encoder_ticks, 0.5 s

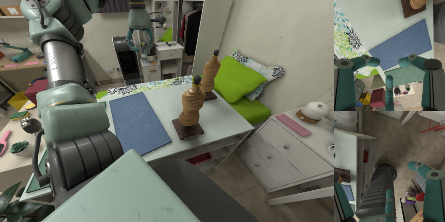R joints 128 28 -117 60 -101 124 -61, 572 -259 349, 0 0 -100, -70 -71 0, 131, tips 0 -112 126, 47 27 146, -47 27 146. L joints 153 59 -135 74 -120 140 -157, 421 513 370, 0 0 -100, -33 -94 0, 45, tips 0 30 133, 27 -15 133, -26 -15 132. Torso joints 304. Base. Head 43 45. Camera 85 57 542, 51 48 -71, 68 -73 0
3500,2363,716,2732,896,3461,1352,131,0,-112,126,47,27,146,-47,27,146,3785,2714,512,2887,686,3642,267,45,0,30,133,27,-15,133,-26,-15,132,304,0,0,2048,2537,2560

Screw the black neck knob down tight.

done
